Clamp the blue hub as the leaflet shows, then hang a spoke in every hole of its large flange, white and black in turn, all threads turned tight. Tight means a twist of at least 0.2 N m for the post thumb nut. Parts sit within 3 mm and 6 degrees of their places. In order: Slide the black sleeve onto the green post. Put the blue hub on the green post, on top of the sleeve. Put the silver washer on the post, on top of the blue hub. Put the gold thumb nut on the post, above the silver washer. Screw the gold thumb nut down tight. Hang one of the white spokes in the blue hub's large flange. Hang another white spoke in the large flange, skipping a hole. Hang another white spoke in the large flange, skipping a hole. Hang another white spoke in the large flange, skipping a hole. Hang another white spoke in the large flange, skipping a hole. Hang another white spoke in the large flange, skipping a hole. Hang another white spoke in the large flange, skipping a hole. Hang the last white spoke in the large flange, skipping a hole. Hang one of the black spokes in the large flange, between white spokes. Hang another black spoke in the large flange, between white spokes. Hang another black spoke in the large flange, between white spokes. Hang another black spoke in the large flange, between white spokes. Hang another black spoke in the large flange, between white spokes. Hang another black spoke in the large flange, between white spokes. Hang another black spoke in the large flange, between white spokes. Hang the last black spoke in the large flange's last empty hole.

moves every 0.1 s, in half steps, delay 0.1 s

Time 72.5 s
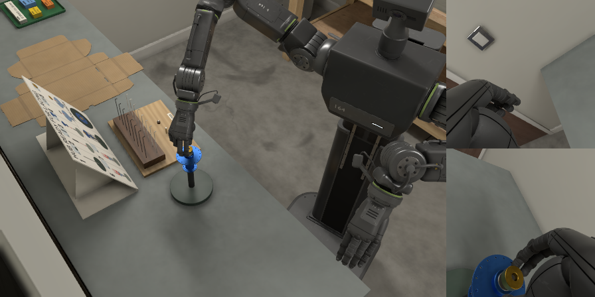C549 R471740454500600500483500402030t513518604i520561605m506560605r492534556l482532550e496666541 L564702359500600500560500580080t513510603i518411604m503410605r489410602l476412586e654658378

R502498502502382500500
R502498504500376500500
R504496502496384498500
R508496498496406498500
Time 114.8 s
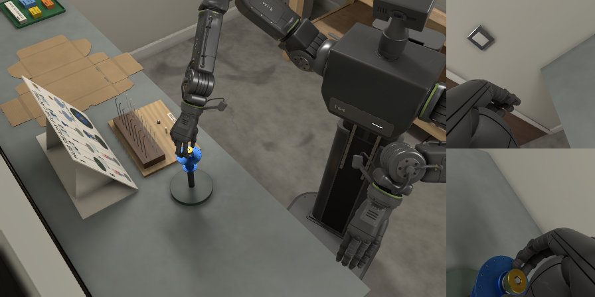C549 R471741453500600501457501410030t513518605i520560605m505560605r492534552l481534547e499653532 L564703358500600500560500580080t513510603i518411604m503410605r489410602l476412586e654658378

R504498504498430500500l501499502e468656563
R504500504500404500500l501499502
R502500504500382500500
R502498502500374500500
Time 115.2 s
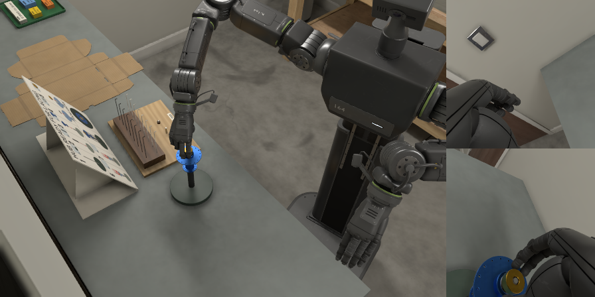C549 R471741453500600501503501400030t513518605i520560605m505560605r492534555l482533549e493679542 L564702359500600500560500580080t513510603i518411604m503410605r489410602l476412586e654658378

R504496498498382498500
R508496494496402498500i500499500
R506496496496432498500t500505500m500496500
R506498498498470500500i500498500m500499500
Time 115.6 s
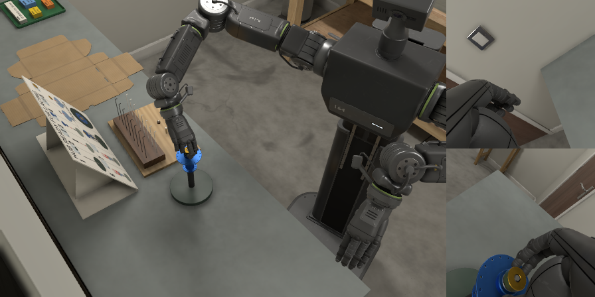C549 R471741453500600500563500422030t513518605i520560605m505560605r492534555l482533550e489677531 L564703358500600500560500580080t513510603i518411604m503410605r489410602l476412586e654658378

R504498500500508500500t500501500i500499500
R502498502500550502500t500501500i500499500m500499500
R502498504500584502500t501508498i500496499m500496499r500500499
R502498504500614502500t501514496i499493498m500493498r500500498l500500498
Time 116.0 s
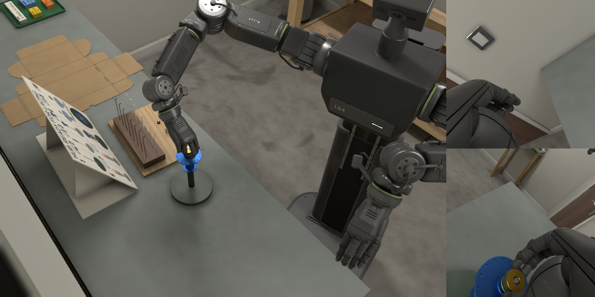C549 R471741453500600500561500421026t513521605i520559605m505559605r492534555l482533550e489677532 L564703358500600500560500580080t513510603i518411604m503410605r489410602l476412586e654658378

R504498500498626500500t500499500i499500500m500501500r500500501l500500501e528510565
R504496496496620500500t500502500i499497500m500496499r500500501l500500501e527458533
R502496498496608500500t500508498i499494499m499494498r500501498l500500499
R506498500498600500500t501515496i499492498m500493498r500500497l501500498e521394473
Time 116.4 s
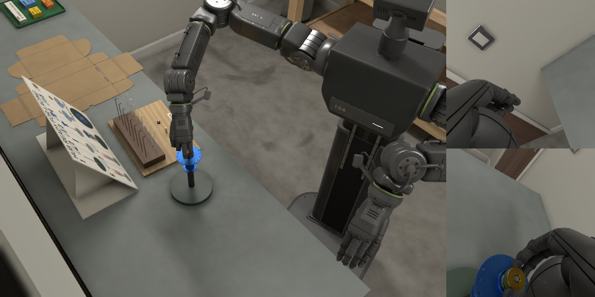C549 R471741453499600501490501400021t513524604i519558605m505556604r492534555l482533550e495674543 L564702359500600500560500580080t513510603i518411604m503410605r489410602l476412586e654658378

R508498500498602500500e507448478
R508498498498608500500t503514496i499493498m500496499r500500498l501500498
R504496500496620502500t505511497i500494499m500496499r500500498
R500496500498634502500t507509498i500495499m500497499r500500498l500500498e479474419
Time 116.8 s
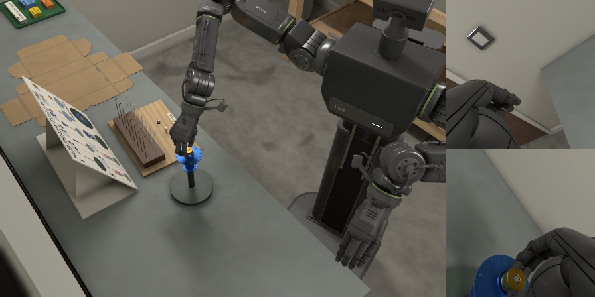C549 R471741453501600502442502418017t509526604i519556605m505555604r492534552l483533548e496667541 L563703358500600500560500580080t513510603i518411604m503410605r489410602l476412586e654658378

R502496498498638504500t506507499i500496500m500498500r500500498l500500498e484444379
R502496496500634504500t504505499i499497499m500499500r500500498e493430358
R504498494500616504500t503504499i499499500m500501501r500501499l500501499e505432360
R502498496500592502500t503503499m500502500e514444380
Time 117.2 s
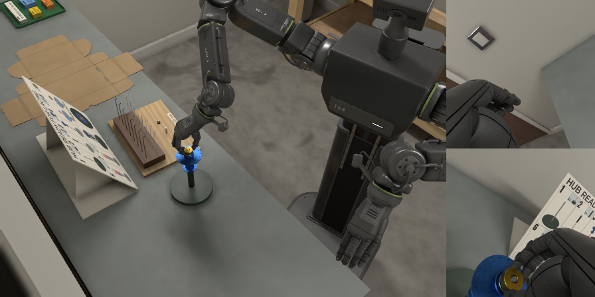C549 R471741454501600500400501490018t511524604i520556605m505554604r492534549l482533545e493658520 L564702358500600500560500580080t513510603i518411604m503410605r489410602l476412586e654658378

R502498498500560502500t502502500m500501500
R502498500500524500500t500501500i501500500m500499500r500499500l500499500
R500498500502484500500t501501500i501501500m500499500
R500500502502444500500t501500500i500502500m500501500e500506544
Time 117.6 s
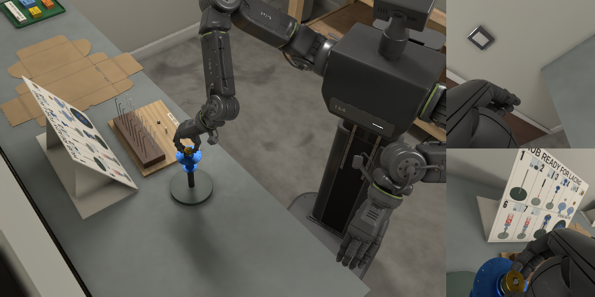C549 R471740453499600499402500521021t511522605i520556605m505555605r492534549l482533545e495653512 L564703358500600500560500580080t513510603i518411604m503410605r489410602l476412586e654658378

R500500502502408500500t501499500i500503500m500502500
R502500504500380500500t501498500i500504500m500503500e504528610
R504500504500364500500t500497500m500503500
R506500502500354498500t500498499
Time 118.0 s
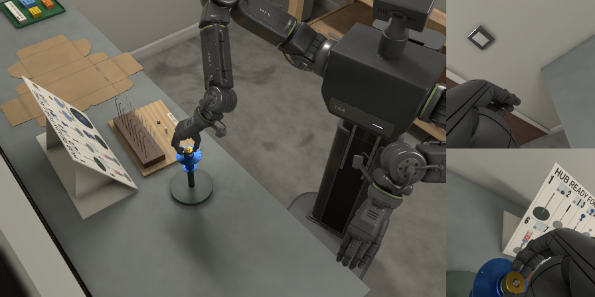C549 R471741453500600500405500469026t512520605i520560605m505557605r492533549l482533545e496657528 L564703358500600500560500580080t513510603i518411604m503410605r489410602l476412586e654658378

R506500502500366500500t500498499r500500501l500500501e529470529
R502496500498396502500t500499500m500501500r500500503
R498492498496426504500m500501500l500500501e517460477
R496492498496444504500r500500503l500500501e493524524
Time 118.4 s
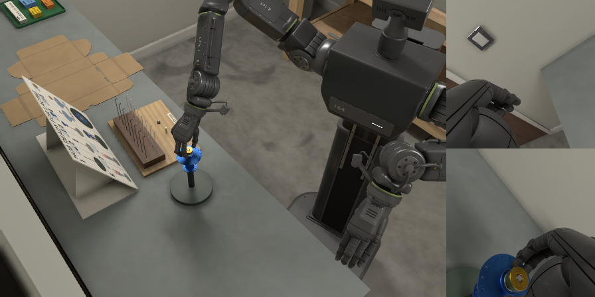C549 R472741454501600502450502413030t512517604i520561605m505560605r492533551l482533546e500651530 L563702358500600500560500580080t513510603i518411604m503410605r489410602l476412586e654658378

R498494500498450502500l500500501e474586563
R500498502498448500500t501501500l500500501
R502500504500428498500r500500501l500500501
R502500502500400498500m500501501r500500501l501500501
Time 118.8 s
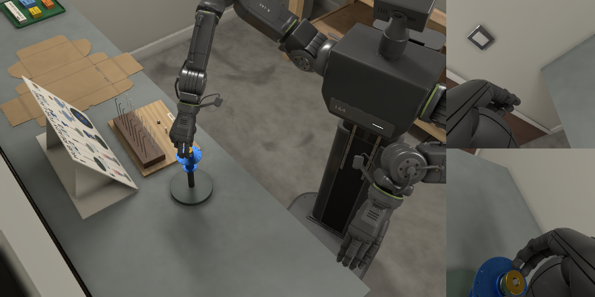C549 R471740453499600500474500403030t512517605i520561605m505560605r492533553l482533547e497661538 L564703358500600500560500580080t513510603i518411604m503410605r489410602l476412586e654658378

R502500504500382500500r499501502l501500503
R502498504498376500500
R504496500498388500500
R506496496496408498500l500500501
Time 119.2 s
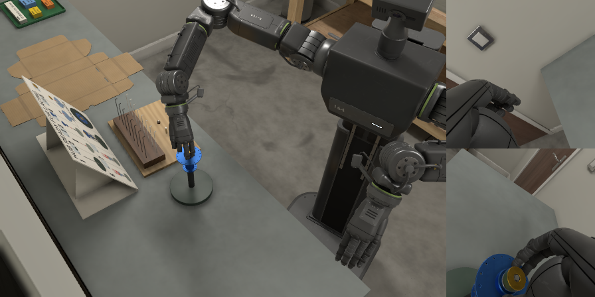C549 R471741454500600501542501409030t512518605i520561605m505561606r491534555l482533550e490678536 L563703358500600500560500580080t513510603i518411604m503410605r489410602l476412586e654658378

R506496496498436498500
R506498498498464500500
hold
hold
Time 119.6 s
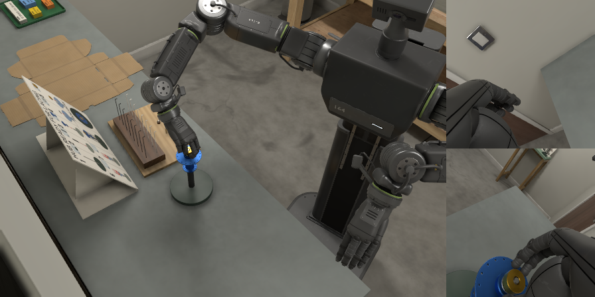C549 R471741453500600500571500430030t512518605i520561605m505561606r491534555l482533550e488677529 L564703358500600500560500580080t513510603i518411604m503410605r489410602l476412586e654658378

hold
hold
hold
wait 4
R504498500500508500500t500505500i500495500m500495500
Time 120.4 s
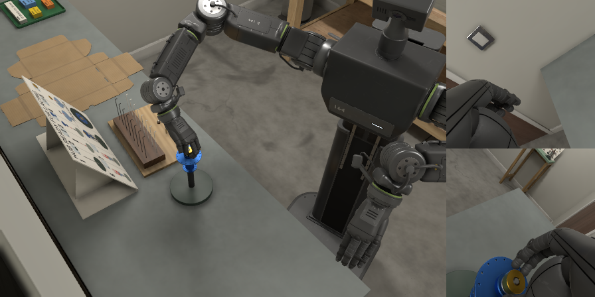C549 R471741453500600500572500431030t512518605i520561605m505561606r491534555l482533550e488676529 L564703358500600500560500580080t513510603i518411604m503410605r489410602l476412586e654658378

R504498500500520500500t500505499i499498500m500497499
R502498502500548500500t500502500i500498500
R502498504500576500500t500503500i500499500m500498500e518506557
R502498504500608500500t501508498i500495499m500495499r500500499l500500499
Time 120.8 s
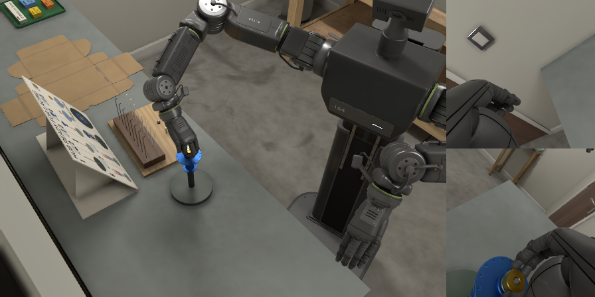C549 R471741453500600500554500416023t512522604i520558605m505557605r491534555l482533550e490677534 L564703358500600500560500580080t513510603i518411604m503410605r489410602l476412586e654658378

R504498500500626500500t501514496i499493498m500493498r500500497l500500498
R506496498498616500500t501514496i499492498m500491497l501500498e529460539
R504496498496598500500i499492498l501500498
R502496498496582500500r500500498l501501498
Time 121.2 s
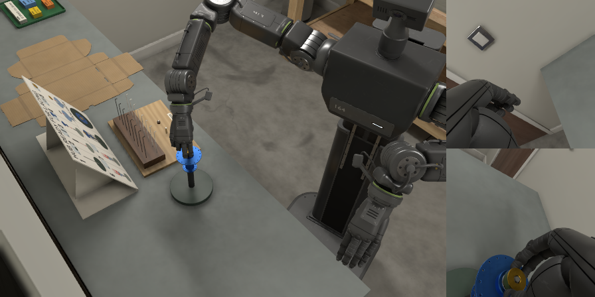C549 R471741453500600501490501400019t512524604i520556605m506555605r491534553l483533548e495672542 L564702359500600500560500580080t513510603i518411604m503410605r489410602l476412586e654658378

R502496500498574500500t502510497i499496499m499495498r500500498e532364429
R506498500500574500500t501507498i499497499m499498499r500500498l500500498e518420453
R508498498500578498500t501504499i499499500m499500500r500500498l500500498
R504496498498586500500m500499500r500500498
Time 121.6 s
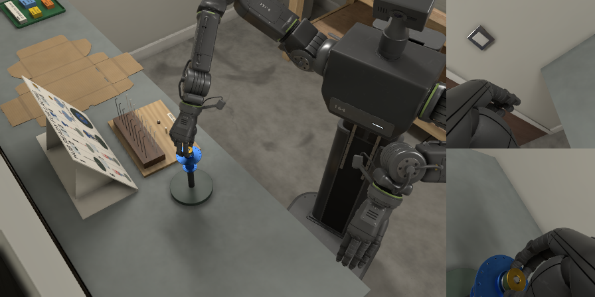C549 R472741453501600502449502414020t511524604i520556605m505556605r492534551l482533545e498657535 L564703358500600500560500580080t513510603i518411604m503410605r489410602l476412586e654658378

R500496500496598502500t503506499m501497499r500501499l500501499
R498496502498618504500i500498500r500501499e476512447
R500496500498632504500t501506499m500495499r500501499
R500496500498632502500m500496499r500501499
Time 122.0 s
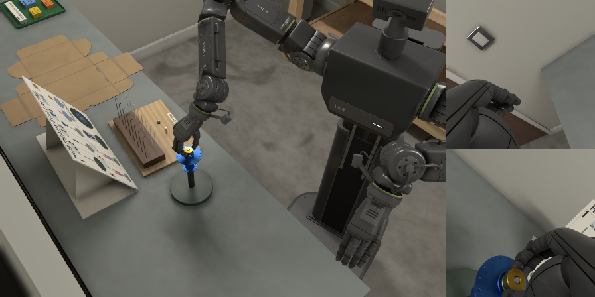C549 R471741453501600501408501461020t513523604i520556605m506555605r492535549l482534544e495659529 L564702358500600500560500580080t513510603i518411604m503410605r489410602l476412586e654658378

R502496498498616502500t500505499m500498500
R502498498500594502500t502504499i499499499m500501500r500500501l500500501e501472400
R504498500500564500500t502502500m499500500r500500501e509472422
R502498500500528500500t501501500i500501500m500499500r500499500l500500499
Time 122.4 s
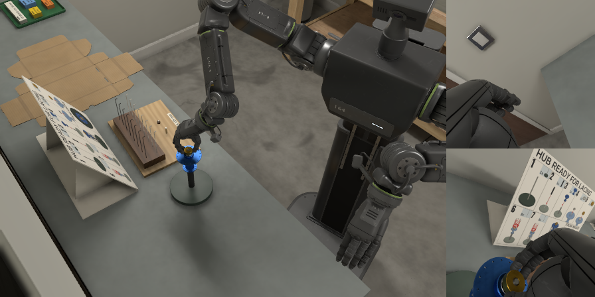C549 R471741453500600500402500519020t511523604i520556605m505555605r492535549l482534545e494655512 L564703358500600500560500580080t513510603i518411604m503410605r489410602l476412586e654658378

R502498502500488500500t501500500m500500499r500500499l500500499
R502498502500448500500t501499500i501502501m500501500
R500498504500412500500t501498500i500503501m500502500
R502498502500382500500t500497500i500503500m500503500e502532612
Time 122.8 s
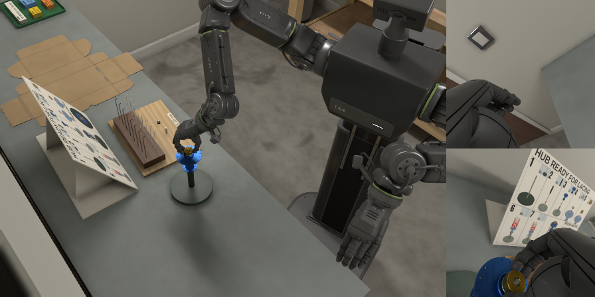C549 R471741453500600500400500498024t512521605i520558606m505557605r492535549l482534544e495655517 L564703358500600500560500580080t513510603i518411604m503410605r489410602l476412586e654658378

R502498502500364500500t500497500i500503500m500503500
R506500502500354500500r500500501l500500501e521514593
R506500502500362500500i500501500m500502500l501499503
R502498500498388500500t501499500r500500502l500500503e528450493
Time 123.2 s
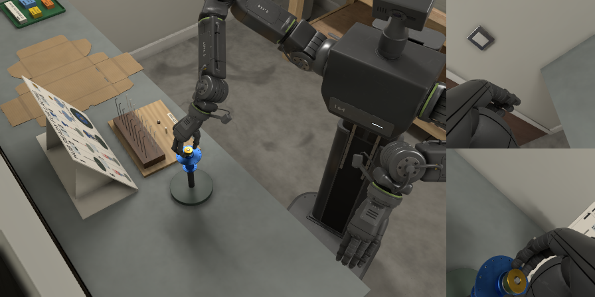C549 R472741453501600502432502426029t512518605i520561606m505560605r492535549l482534545e497657533 L564702359500600500560500580080t513510603i518411604m503410605r489410602l476412586e654658378

R496492498496414502500r500498503e510486502
R494490498494430504500r500498503l500500501e484564543
R498494500496434502500r500499503l500500501e469624573
R502498502498416500500l500500501
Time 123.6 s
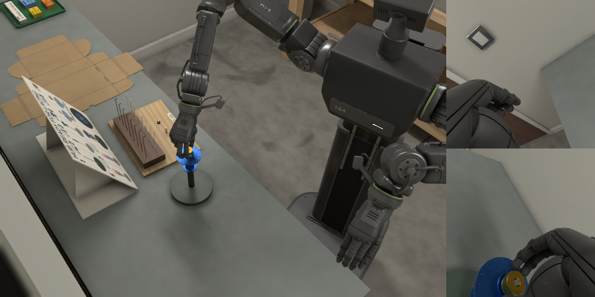C549 R471741453499600501473501404030t512518605i520561606m505561605r492533553l482534547e497663539 L564703358500600500560500580080t513510603i518411604m503410605r489410602l476412586e654658378

R502500504500392498500l500500501
R502500506500378498500r500500502l500500501
R502498502498376500500l501499502
R506496496496390500500
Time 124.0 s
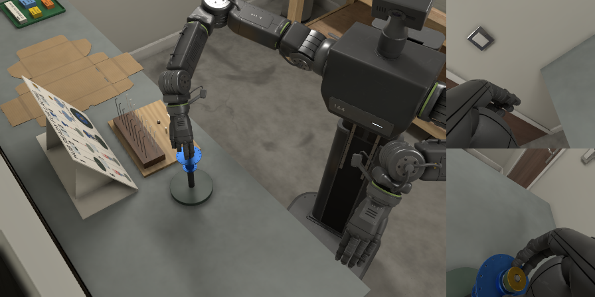C549 R471741454500600502536502407030t512518605i520561606m505561605r492533555l482533549e491679539 L563702358500600500560500580080t513510603i518411604m503410605r489410602l476412586e654658378

R506496494496410500500t500501500i500499500
R506496498498444498500t500503500i500497500m500498500
R504498500498478500500t500506499i500497499
R504498502500522500500t500503500i500497500
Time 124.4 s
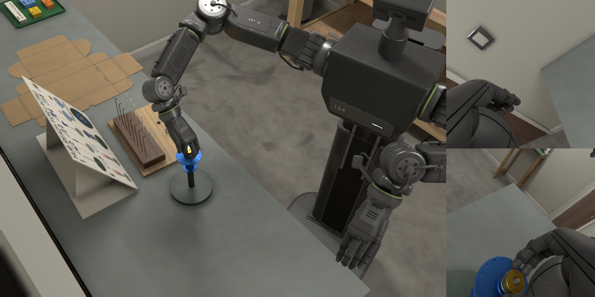C549 R471741453500600500569500428026t513520604i520558605m505559605r492533556l482533550e488677530 L564703358500600500560500580080t513510603i518411604m503410605r489410602l476412586e654658378

R502498502500560502500t500502500i500498500
R502498504502596500500t501508498i499496499m500497499r500501498l500500499e524514571
R502498502500622500500t501515496i499492498m500493498r500500497l500500498
R504498498498626500500t501515496i499491498m500493498e530480555
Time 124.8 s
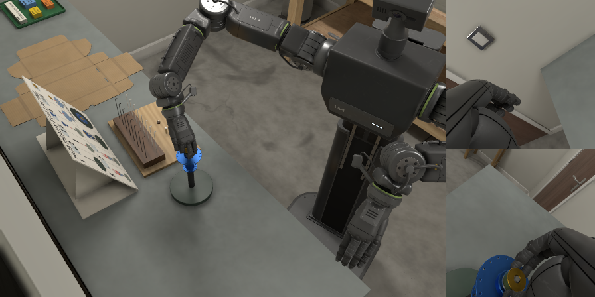C549 R471741454500600502538502407020t513524604i520557605m505558605r492534554l482533549e490678536 L564703358500600500560500580080t513510603i518411604m503410605r489410602l476412586e654658378

R504496496496616502500t501512497i499490498m500493498r500500498l501500498
R504496498496602502500t502513496r500500498l501500498
R506498500498596500500t502511497i499494498m500497499r500500498e521398465
R506498500498598498500t502508498i499496499m500499500r500500498l500500498e505464480
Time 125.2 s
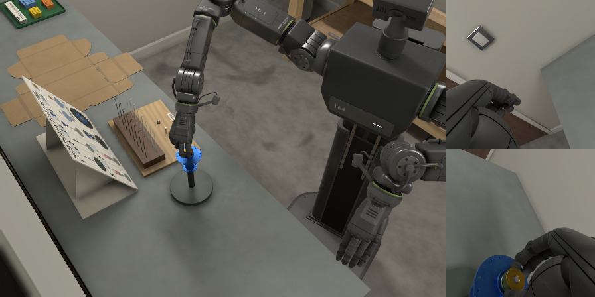C549 R471741453499600502466501406018t512524604i521555605m505555604r492533551l483533547e496664539 L564702358500600500560500580080t513510603i518411604m503410605r489410602l476412586e654658378

R504498498496604500500t502505499i499497499m500500501r500500498l500500498
R500496500496618502500t504504499m500499500r500501498
R498496502498634504500t502503500i499499500l500501499e477486421
R498496500498638504500t501502500r499502500l500501500
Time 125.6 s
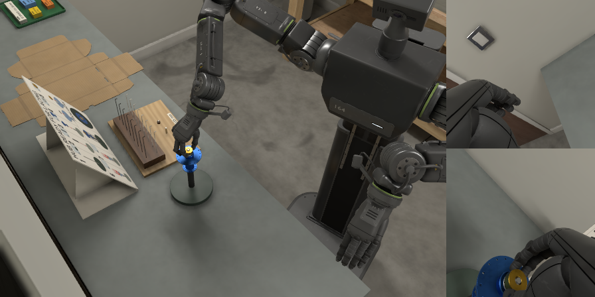C549 R472741453501600501415502447020t514524604i521556605m505557605r492534549l482533545e494665535 L564702358500600500560500580080t513510603i518411604m503410605r489410602l476412586e654658378

R500498498498632504500r499501501l500501501e495440364
R504498498498612502500t500503499m499500500r500500502e504442370
R502498500500590502500t501502499i500499500m500501500l500500502
R502498500500560500500r500500502l500499502
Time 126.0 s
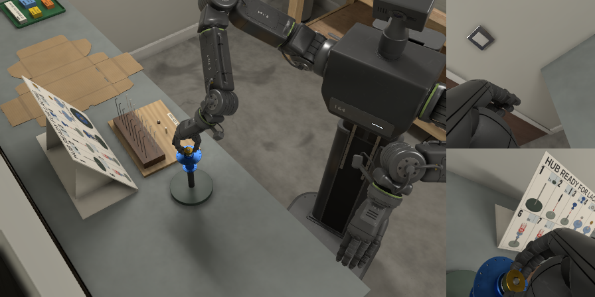C549 R471741453500600500401500512021t512522604i520556605m505556605r492534551l482534546e494656514 L564702358500600500560500580080t513510603i518411604m503410605r489410602l476412586e654658378

R502498500500532500500t502502500r500500502
Rt503506499i500498499m500499500
R502498504500504500500t502508498m500498499r500500499l500500499
Rt501506499m500498500
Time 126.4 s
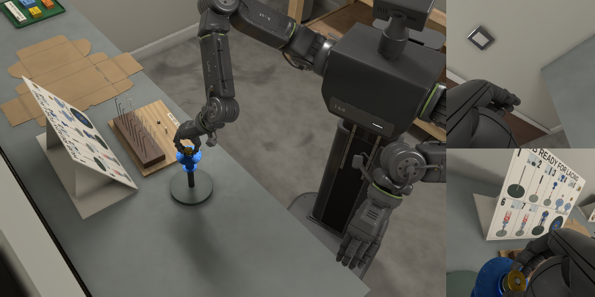C549 R472741453500600500403500526020t514523604i520555605m505556605r492534552l482533547e494655510 L564703358500600500560500580080t513510603i518411604m503410605r489410602l476412586e654658378

Rt500505499r500500498
R500498502t500504499r500500499
R500498502500492500500t500501500i500499500m500500499r500500501
R500498502500480500500t500499500i500501500l500500501
R500498502500450500500t500499500i500502500m500502500
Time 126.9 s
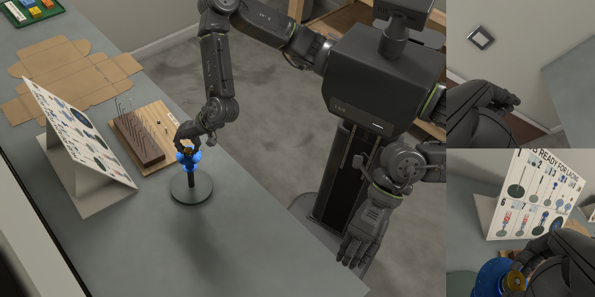C549 R471741453500600500402500522022t514522605i520555605m505556604r492534552l482533546e494655511 L564703358500600500560500580080t513510603i518411604m503410605r489410602l476412586e654658378

R502498502500420500500t500499499i500503500m500503500
R502498504500390500500t500498499i500503500m500503500e502530608
R502498504500368500500t500499500
R504500502500356500500t500498500e518528607
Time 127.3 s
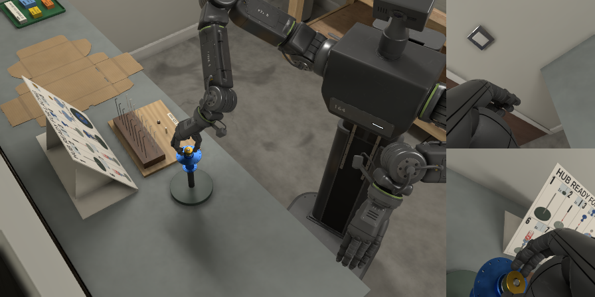C549 R471741453501600501406501467027t514520604i520559605m505559604r492534552l482533547e494659527 L564703358500600500560500580080t513510603i518411604m503410605r489410602l476412586e654658378

R506500500498356500500t499499500i500501500r500500502l500500501
R504498500498378500500t499499500i500501500m500501501e530452505
R498494498496404502500l500500501e516468497
R494492498496422504500r500499502l501500502e493540532
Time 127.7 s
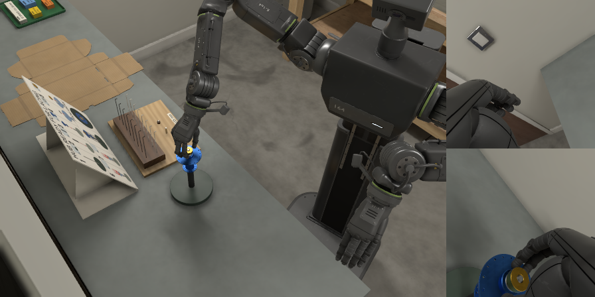C549 R472741453501600502453502412029t513519604i520560605m505561605r492534554l481533548e498656534 L564702358500600500560500580080t513510603i518411604m503410605r489410602l476412586e654658378

R496492498496428502500e474622569
R502496502498410500500e464668565
R502498506500388498500
R502500508498374498500
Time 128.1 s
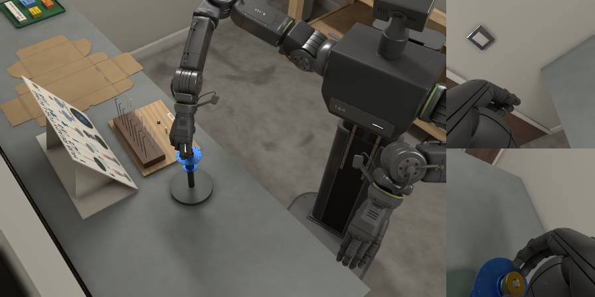C549 R471741453500600502501502400030t513518604i520560605m505561605r492533555l482533550e493677543 L564702359500600500560500580080t513510603i518411604m503410605r489410602l476412586e654658378

R502498502498374500500
R506496494496390500500
R506496494496412500500m500499500
R506496498496446498500t500504500i500496500m500495500
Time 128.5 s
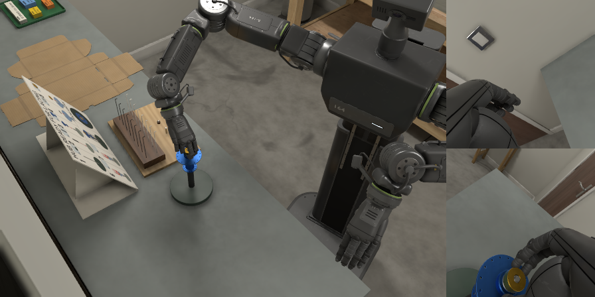C549 R471741453499600501562501421030t513518604i520560605m505560605r492533555l482533550e489677532 L564703358500600500560500580080t513510603i518411604m503410605r489410602l476412586e654658378

R504498500498480500500
R504498502500520500500t500501500i499500500m500499500
R502498502502552500500t500505499i499498500m500497499r500500499
R502498504502582500500t501511498i499495499m500495498r500500498l500500498
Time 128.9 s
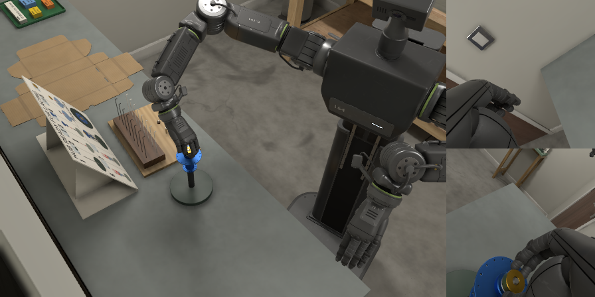C549 R471741453500600500560500420023t513522604i520558605m505557605r492533555l482533550e489678533 L564703358500600500560500580080t513510603i518411604m503410605r489410602l476412586e654658378

R504498502500604500500t501516496i499492498m500492497r500500497
R504498500498612502500
R506498498496606500500i499491498m499491497r500500498l501500498
R504498498496590500500t502511496i499492498r500500498
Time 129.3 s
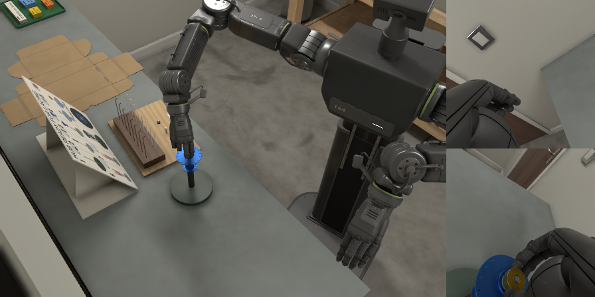C549 R471741453500600501504501400018t512525604i520556605m505555605r492533552l482533548e493682544 L564702358500600500560500580080t513510603i518411604m503410605r489410602l476412586e654658378

R504496498496572500500t502510497i499494499m500494498
Rt501505499i500498499m500498499
R504496500498514502500t500501500i500501500m501501500r500500501l500500501
R504498500500478500500t500501500i500502500m500502500
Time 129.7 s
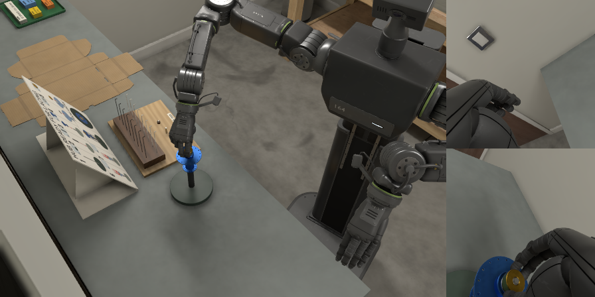C549 R471741453500600500473500404021t512522604i520556605m505555605r492533551l483533547e495679546 L564703358500600500560500580080t513510603i518411604m503410605r489410602l476412586e654658378

R502498502502448500500t500500499i500503500m500503500
R502500504502418500500t500500499i500504500m500503500
R502500504500396500500t500499500m500503500
R502498500498388500500t500498500i500501500r500500501l500500501
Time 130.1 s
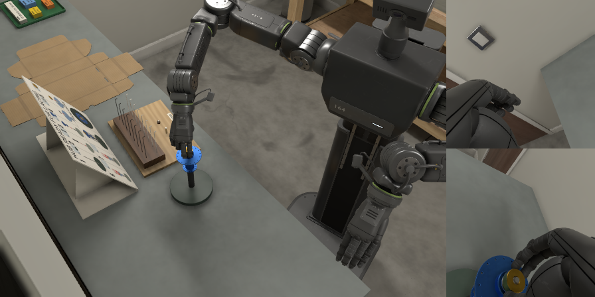C549 R471741453500600501505501400024t512522604i520559605m505558605r492533552l482533547e494682545 L564703358500600500560500580080t513510603i518411604m503410605r489410602l476412586e654658378

R504496496496392500500m500502500
R506496496496408500500
R506496498498426498500t500499500r500500501
R504496500500452500500t501498500i500501500r500500501l500500501
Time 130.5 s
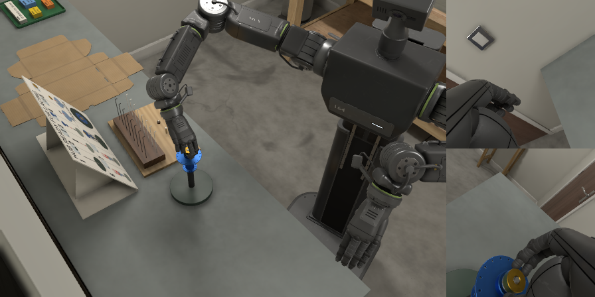C549 R471741453500600500560500420027t512520604i520560605m505560605r492533553l482533548e490678534 L564703358500600500560500580080t513510603i518411604m503410605r489410602l476412586e654658378

R504498500500474500500t501498501r500500501
Rr500500501l500500501
R504498502500498500500
Rr500501501
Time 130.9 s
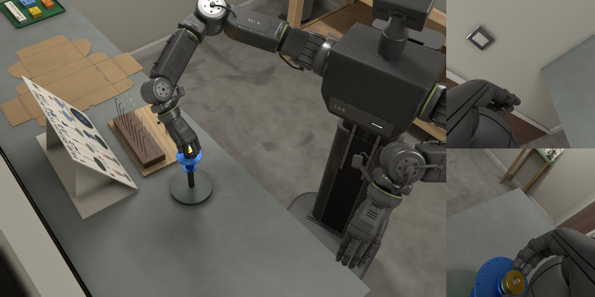C549 R471741453500600500572500431030t513518605i520561605m505560605r492533555l482533549e488677529 L564703358500600500560500580080t513510603i518411604m503410605r489410602l476412586e654658378

hold
R502498500500508500500t500504500i500497501m500497501
R502498500500530500500t500505500m500496501
R502498502500554500500i500496500m500496500
R502498502500570500500t500504499
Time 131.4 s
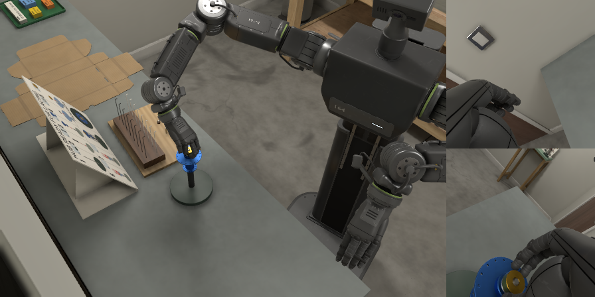C549 R471741453500600500568500427025t513521605i520559606m505558606r492534555l482533549e488677530 L564703358500600500560500580080t513510603i518411604m503410605r489410602l476412586e654658378

R504498502498574500500t501509498i500496499m500496499r499500499l500500499
R504498500498576500500t501514496i499494498m500494498r499500497l500500498
R504498500498576500500t502514496i499493498m500493497
R504496498500576500500l501500498e517512539
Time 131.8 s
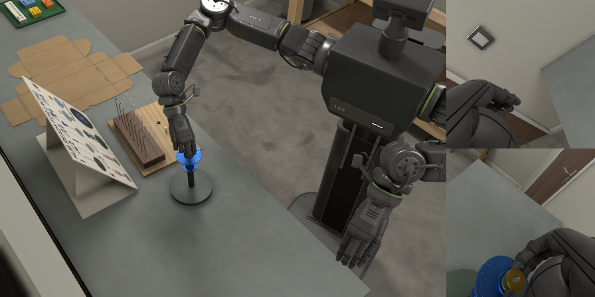C549 R471741453500600500527500404019t512524604i520556605m505556605r491534553l482533548e492681542 L564702358500600500560500580080t513510603i518411604m503410605r489410602l476412586e654658378

R504496498500576500500t502512497r500500498l501501498
R504496498498576500500t502511497m499495498r500500498e514472514
R504496500498578500500t502511497i499495499r500500498l500500498
R504496500498578500500t502510497i499497499m500497499r500500498l500500498e508440488
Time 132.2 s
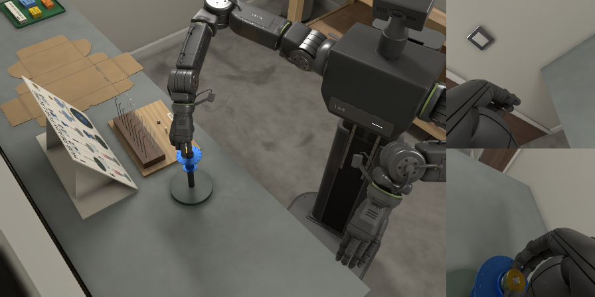C549 R471741453500600500483500401019t512523604i520555605m505555604r491534551l482534546e495679545 L564702359500600500560500580080t513510603i518411604m503410605r489410602l476412586e654658378

R502496500500578500500t502509498r500501498
R502498500500576500500r500501498l500500498
R502498500500578502500i500498500r500501498l500501499
R502496502498578502500t503510498l500501499
